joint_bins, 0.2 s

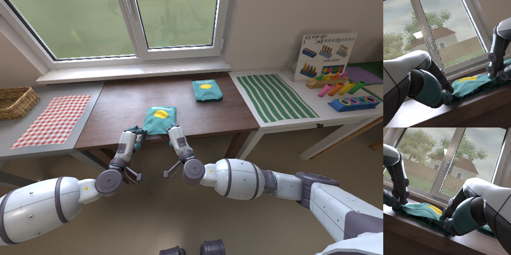R joints 57 36 -72 124 -53 -63 94, 625 44 34, 76 28 -59, 61 1 79, 0, tips 20 52 153, 32 61 155, 7 59 153. L joints 68 66 -84 127 -59 -56 124, 628 178 35, 75 -30 -59, -61 0 -79, 0, tips 20 -51 153, 30 -65 155, 6 -64 154. Torso joints 379. Base. Head -8 52. Camera 228 -10 562, 61 -9 -79, -14 -99 0

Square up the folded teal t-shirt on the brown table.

128 128 128 128 128 128 128 0 128 126 129 128 129 129 128 128 128 128 128 128 128 128 128 128 0 128 128 128 128 128 128 128 129 128 128 128 128 128 128 128
